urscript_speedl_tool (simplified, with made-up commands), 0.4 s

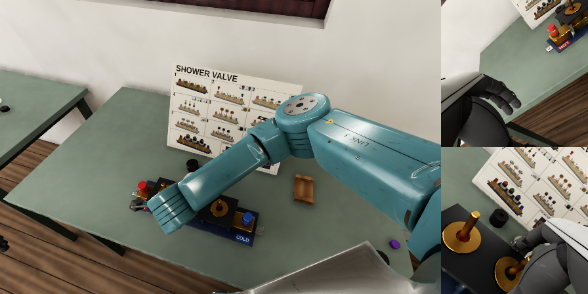R -80 547 267, -7 100 3, 30 -1 95, 79, tips 15 0 125, 24 94 128, 7 92 125. L -466 467 86, 0 100 0, -13 0 -99, 56, tips 15 -11 124, 24 -82 126, 6 -83 125. Base. Head -19 50. Camera 621, 0 77 64, 100 0 0

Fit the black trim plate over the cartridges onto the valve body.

right: speedl(in_tool([-0.003, 0.000, 0.018, 0.00, 0.00, 0.00]), a=5)
right: rq_move(85)
right: set_thumb([0.000, 0.000, 0.000])
right: set_index([0.000, 0.000, 0.000])
right: set_middle([0.000, 0.000, 0.000])
left: speedl(in_tool([0.000, 0.000, 0.000, 0.00, 0.00, 0.00]), a=5)
left: rq_move(107)
left: set_thumb([0.000, 0.000, 0.000])
left: set_index([0.000, 0.000, 0.000])
left: set_middle([0.000, 0.000, 0.000])
set_base([0.000, 0.000, 0.000])
set_head([0.00, 0.00])
